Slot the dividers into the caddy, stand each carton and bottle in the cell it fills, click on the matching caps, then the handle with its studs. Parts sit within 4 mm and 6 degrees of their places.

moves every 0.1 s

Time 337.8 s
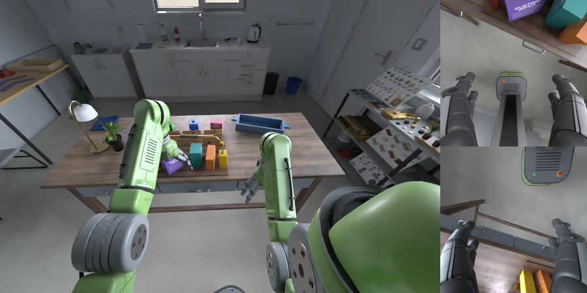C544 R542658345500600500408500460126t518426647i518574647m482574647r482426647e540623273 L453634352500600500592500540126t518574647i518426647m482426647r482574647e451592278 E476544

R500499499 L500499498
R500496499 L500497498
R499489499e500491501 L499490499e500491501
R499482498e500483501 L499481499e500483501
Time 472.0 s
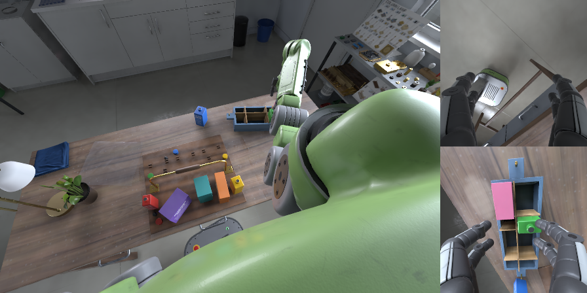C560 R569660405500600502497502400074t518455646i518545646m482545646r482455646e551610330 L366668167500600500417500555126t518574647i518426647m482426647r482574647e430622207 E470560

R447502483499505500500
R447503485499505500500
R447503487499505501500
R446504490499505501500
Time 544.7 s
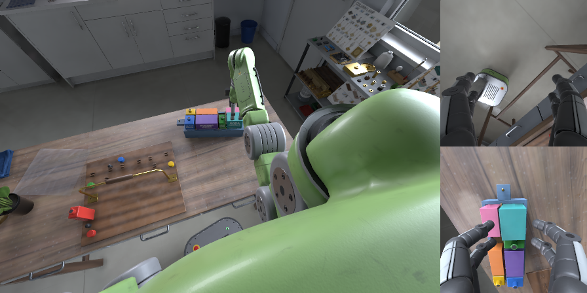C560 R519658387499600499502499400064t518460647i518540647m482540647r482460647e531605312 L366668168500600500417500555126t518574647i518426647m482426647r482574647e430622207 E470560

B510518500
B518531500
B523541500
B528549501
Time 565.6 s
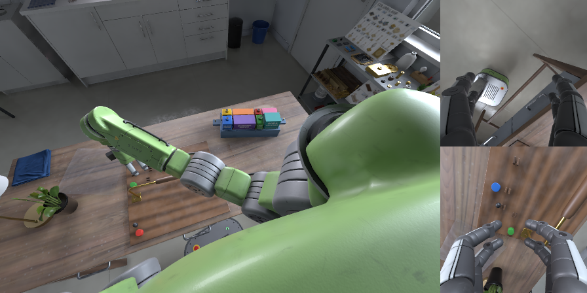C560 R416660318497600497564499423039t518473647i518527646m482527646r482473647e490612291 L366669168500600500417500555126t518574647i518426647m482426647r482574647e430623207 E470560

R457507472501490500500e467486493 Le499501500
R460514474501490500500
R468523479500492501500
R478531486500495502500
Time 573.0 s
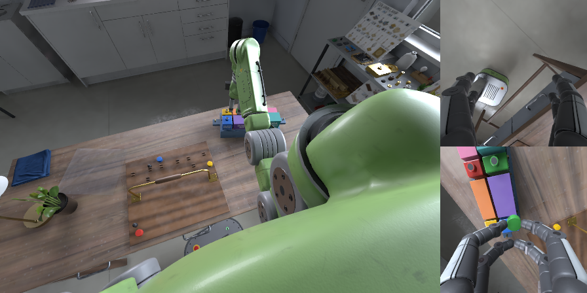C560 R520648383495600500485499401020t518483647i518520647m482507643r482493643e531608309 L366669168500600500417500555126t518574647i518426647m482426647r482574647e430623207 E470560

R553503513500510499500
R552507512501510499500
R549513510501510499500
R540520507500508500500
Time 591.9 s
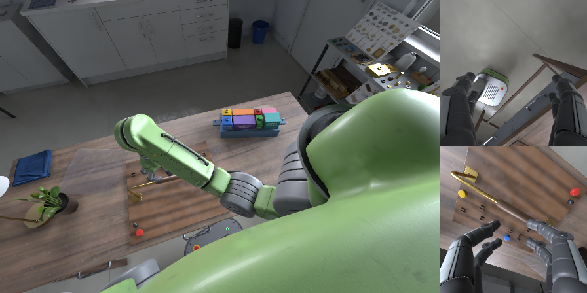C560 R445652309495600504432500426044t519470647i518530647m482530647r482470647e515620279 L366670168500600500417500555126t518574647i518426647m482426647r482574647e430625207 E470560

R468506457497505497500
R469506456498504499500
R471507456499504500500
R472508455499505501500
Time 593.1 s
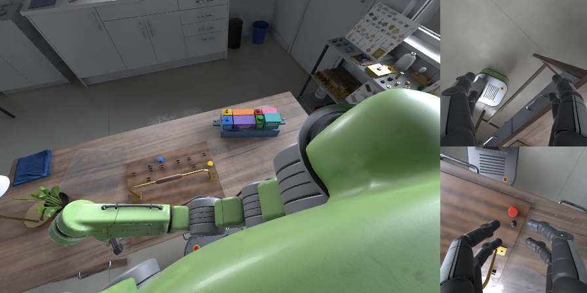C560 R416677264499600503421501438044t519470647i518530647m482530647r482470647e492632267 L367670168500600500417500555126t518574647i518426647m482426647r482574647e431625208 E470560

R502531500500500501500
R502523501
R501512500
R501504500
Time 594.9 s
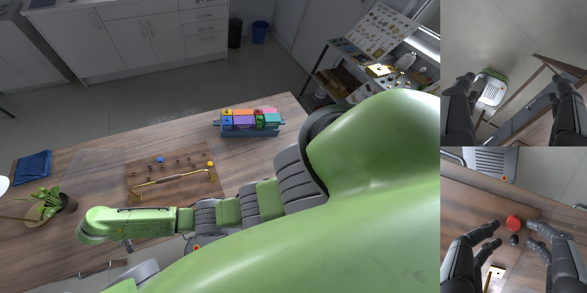C560 R417694264498600503421500438044t519470647i518530647m482530647r482470647e495637267 L366670168500600500417500555126t518574647i518426647m482426647r482574647e430625208 E470560

hold
Rt500503500i500496500m500497500r500503500
Rt500509500i500491500m500491500r500509500
Rt500512500i500487500m500487500r500512500
Rt500512500i500488500m500488500r500512500
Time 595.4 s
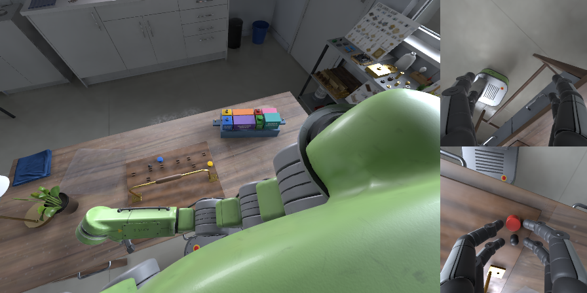C560 R417693264498600503421500438028t519478647i518522647m482522647r482478647e495638267 L366670168500600500417500555126t518574647i518426647m482426647r482574647e430625208 E470560

Rt500504499i500493498m500494498r500506498
Rt500506497i500489495m500491496r500509496
R502499500t500509496i500486494m500490495r500510495
R502496500m500492497r500508497
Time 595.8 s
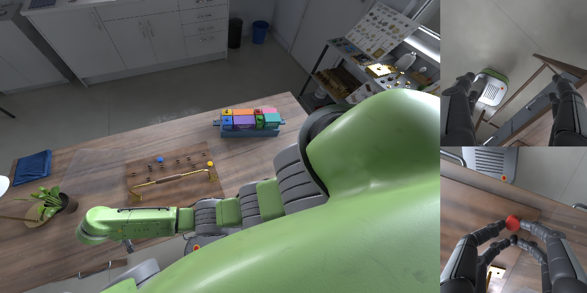C560 R417693264498600503421500438021t519481646i518518646m482513644r482487644e495638267 L366670168500600500417500555126t518574647i518426647m482426647r482574647e430625208 E470560

R501491500i500489496m500494498r500506498
R501484500
R501479500i500488496
R501485500
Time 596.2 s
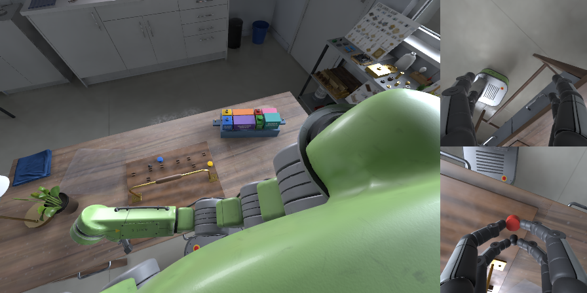C560 R417687264498600503421500438021t519481646i518518646m482513644r482487644e494637267 L366670168500600500417500555126t518574647i518426647m482426647r482574647e430625208 E470560

R501494500
hold
hold
R501485500
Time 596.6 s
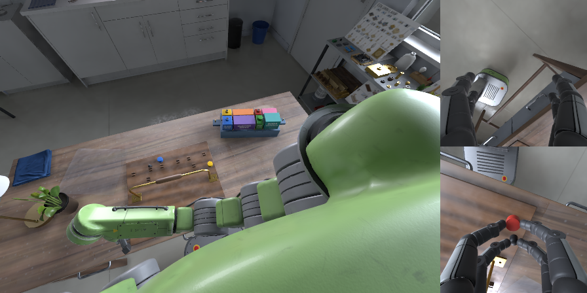C560 R417686264498600503421500438021t519481646i518518646m482513644r482487644e494636267 L366670168500600500417500555126t518574647i518426647m482426647r482574647e430625208 E470560

R501471500
R502460501
R504455504
R509456514
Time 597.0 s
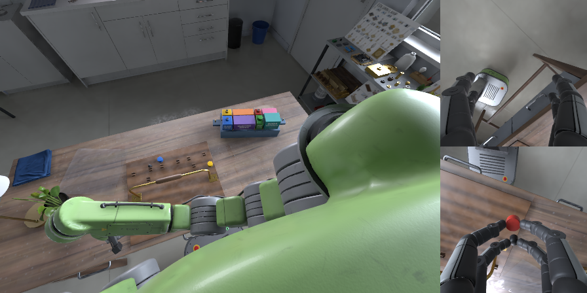C560 R417668266497600503421499438021t519481646i518518646m482513644r482487644e492632267 L366670168500600500417500555126t518574647i518426647m482426647r482574647e430625208 E470560

R514462525500499499500
R519471536
R523479543500499499500
R526485546
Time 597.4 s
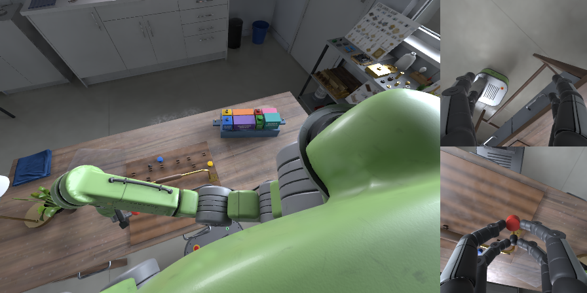C560 R426656281497600502422499437021t519481646i518518646m482513644r482487644e497625273 L366670168500600500417500555126t518574647i518426647m482426647r482574647e430625208 E470560

R527489546501499499500
R528490545501499499500
R529491545
R530491545501499500500
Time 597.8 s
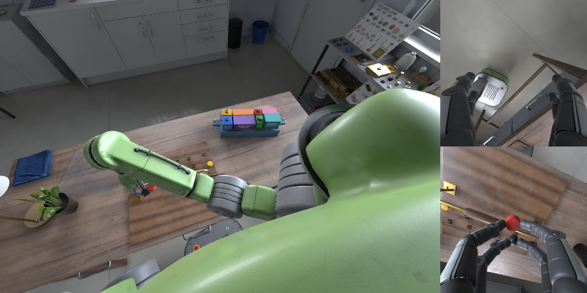C560 R437652301497600502423499436021t519481646i518518646m482513644r482487644e506621278 L366670168500600500417500555126t518574647i518426647m482426647r482574647e430625207 E470560

R531492544502499501500
R532493544503499503500
R533493544503499504500
R534493543504499503500
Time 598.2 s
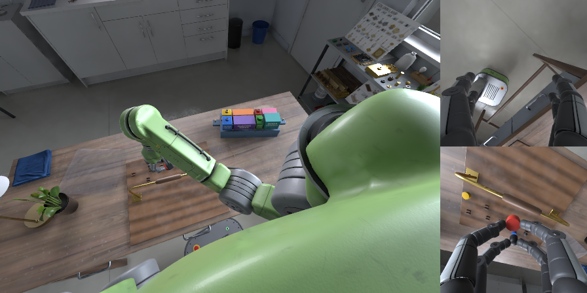C560 R450649320491599505424497435021t519481646i518518646m482513644r482487644e515621282 L366670168500600500417500555126t518574647i518426647m482426647r482574647e430625207 E470560

R535495542504499502500
R535495541503499501500
R535496541503499500500
R536496540503499499500
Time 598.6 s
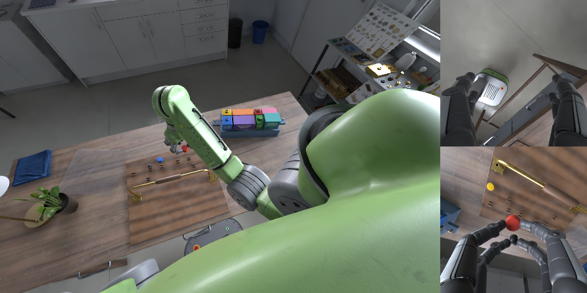C560 R465647337489599509426498433021t519481646i518518646m482513644r482487644e520621284 L366670168500600500417500555126t518574647i518426647m482426647r482574647e430625207 E470560

R537497540503499498500t500510496i500489496
R537498539501499497500
R538498538500499497500
R539498538499499497500
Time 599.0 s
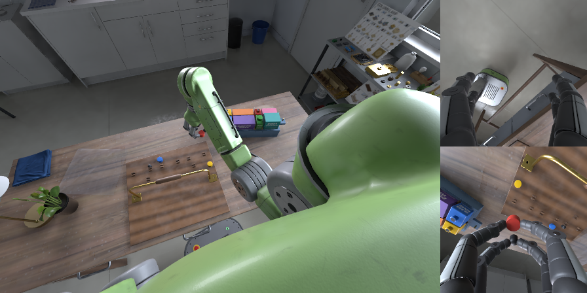C560 R481646354492599509427501432021t519482646i518518646m482513644r482487644e523618290 L366670168500600500417500555126t518574647i518426647m482426647r482574647e430625207 E470560

R540499537498499496500
R540500536497499496500
R540500535497499497500
R541501535497499498500
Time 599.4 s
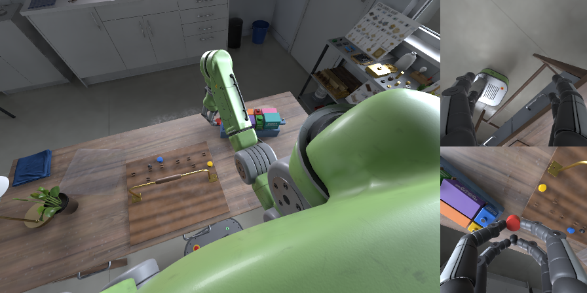C560 R498646369496600504428500431021t519482646i518518646m482513644r482487644e525613299 L366670168500600500417500555126t518574647i518426647m482426647r482574647e430625207 E470560

R542502534e509486521 Le500501500
R543502533500499499500e511486519 Le500502500
R544502532e512492521
R544504531e513497522
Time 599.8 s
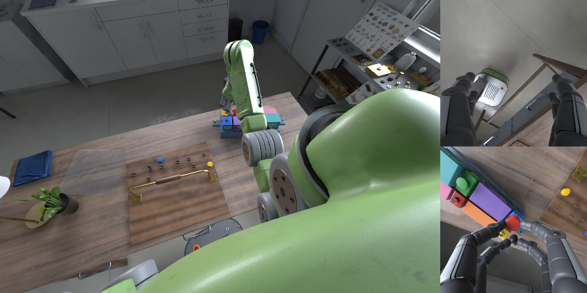C560 R516648384497600502429499430021t519482646i518518646m482513644r482487644e529608309 L366670168500600500417500556126t518574647i518426647m482426647r482574647e429626207 E470560

R544504530501499499500e513498523
R544505530e515496522
R544506529502499500500
R544510527502499500500
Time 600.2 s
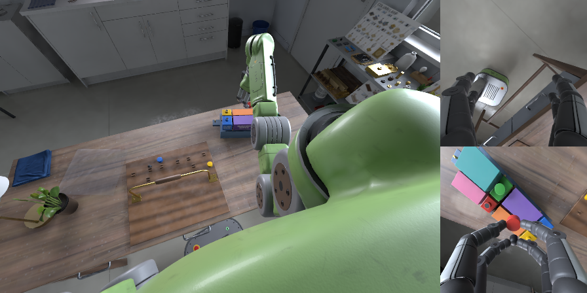C560 R535651396497600502430500428021t519482646i518518646m482513644r482487644e536606319 L366670167500600500417500555126t518574647i518426647m482426647r482574647e429626207 E470560

R542516524
R533522519
R522526513501499500500
R512525507
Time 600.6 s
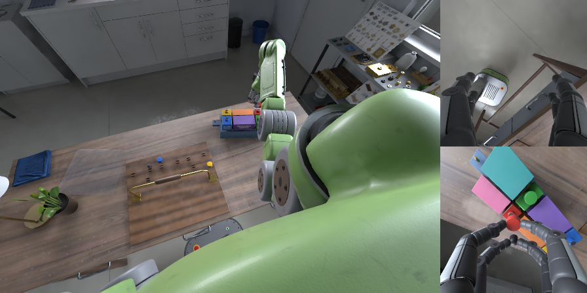C560 R547660404497600502431499427021t519482646i518518646m482513644r482487644e542607326 L366669167500600500417500555126t518574647i518426647m482426647r482574647e429626207 E470560

R504520502
R500511499
hold
R500500499
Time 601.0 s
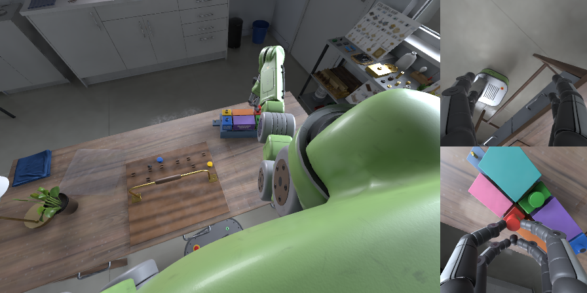C560 R548665404497600503431500427021t519482646i518518646m482513644r482487644e542610326 L366670167500600500417500555126t518574647i518426647m482426647r482574647e429626207 E470560

hold
hold
R500502499501501500500
R499504499502502499500
R499504499
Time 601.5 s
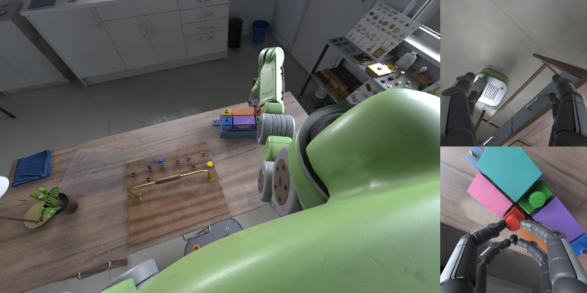C560 R548666404498600504430501429021t519482646i518518646m482513644r482487644e542611325 L366669167500600500417500555126t518574647i518426647m482426647r482574647e429626207 E470560

R500503499
R500504499
R500505499
hold
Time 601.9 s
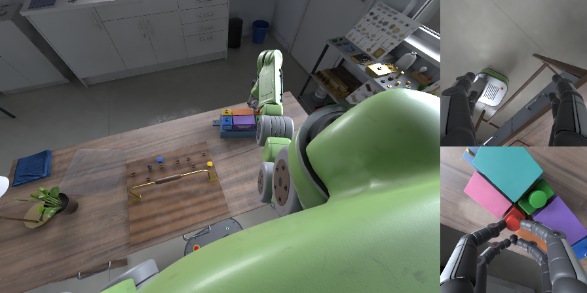C560 R547668404498600505430502429021t519482646i518518646m482513644r482487644e542612325 L366670167500600500417500555126t518574647i518426647m482426647r482574647e429626207 E470560

hold
hold
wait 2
R500500498
hold
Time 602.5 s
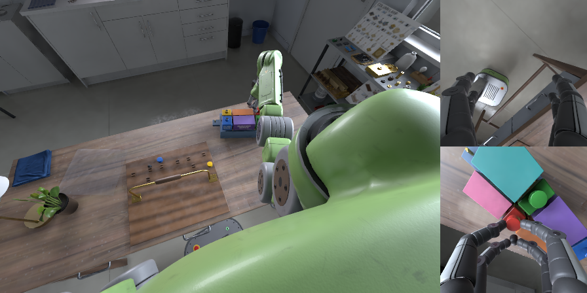C560 R547668404498600505430502429021t519482646i518518646m482513644r482487644e542613324 L366670167500600500417500555126t518574647i518426647m482426647r482574647e429626207 E470560

hold
hold
R501501499t500514494i500481493m500488495r500512495
R501502499500499501500t500512495i500484494m500489496r500511496
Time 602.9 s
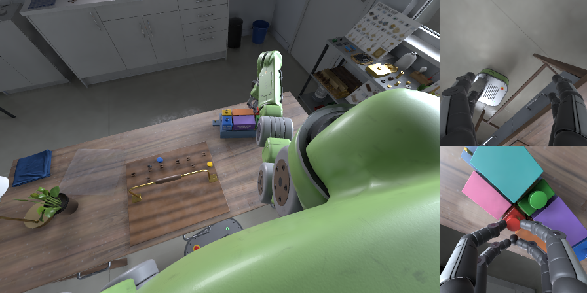C560 R547669404498600505430502429020t519482646i518518646m482508643r482492642e542613324 L366670167500600500417500555126t518574647i518426647m482426647r482574647e429626207 E470560

R501502499t500504499i500495499m500497499r500503499
Rt500499500i500501500m500507502r500493502
Rt500498500i500501500m500508502r500492502
R500499499t500498500i500502500m500507502r500493502
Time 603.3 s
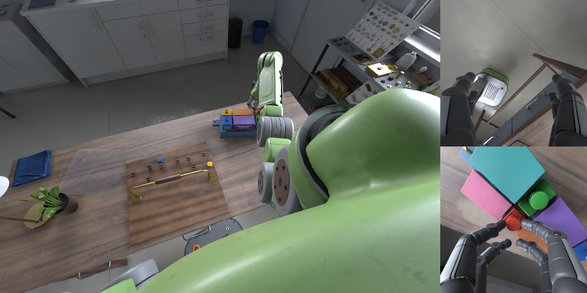C560 R547669404497600505431501428024t519480646i518520647m482513644r482487644e542613324 L366670167500600500417500555126t518574647i518426647m482426647r482574647e429626207 E470560

Rt500498500i500502500m500505501r500495501
Rt500498500
Ri500502500m500505501r500495501
Rm500506501r500495501
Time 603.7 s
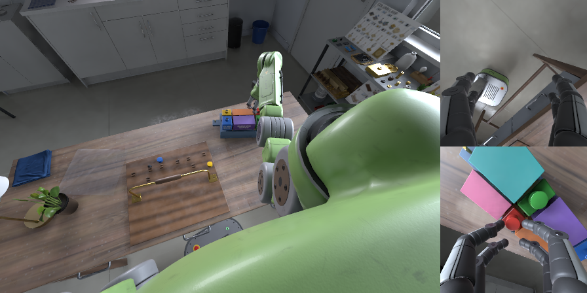C560 R547669404497600505431502428029t519478646i518522647m482518645r482482645e542613324 L366670167500600500417500555126t518574647i518426647m482426647r482574647e429626207 E470560

R501497499r500495502
R501494499t500499500m500504501r500496501
R500492499
R500492499
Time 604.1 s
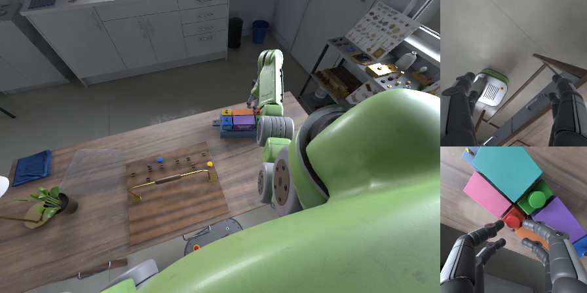C560 R547667404497600505430502428030t519477646i518523647m482523646r482477646e542612324 L366670167500600500417500555126t518574647i518426647m482426647r482574647e429626207 E470560

hold
R501498499
Rt500502501i500497500m500498501r500502501
Rt500504501i500495500m500496501r500504501
Rt500504500i500495500m500495500r500505500
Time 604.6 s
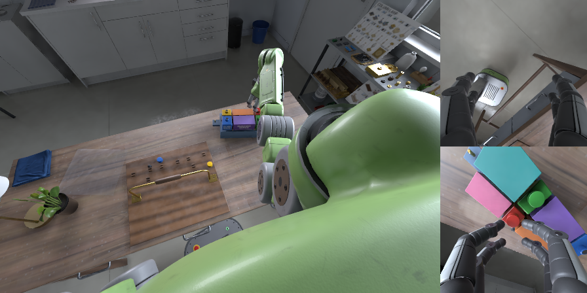C560 R547666404497600505431502428026t519479647i518521647m482521647r482478647e542612324 L366670167500600500417500555126t518574647i518426647m482426647r482574647e429626207 E470560

Rt500506500i500495500m500494500r500506500
Rt500506500i500495500m500494500r500506500
Rt500505500i500495500m500494500r500505500
Rt500506500i500495500m500494500r500506500
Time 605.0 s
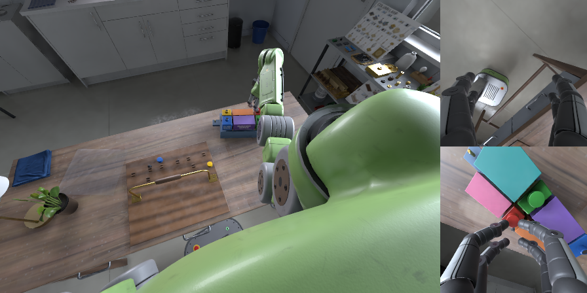C560 R547666404497600505431502428013t519486647i518515647m482514647r482485647e542612325 L366670167500600500417500555126t518574647i518426647m482426647r482574647e429626207 E470560

Rt500506500i500495500m500494500r500506500
Rt500505500i500495500m500494500r500506500
Rt500506500i500494500m500494500r500506500
Ri500494500m500495500r500506500
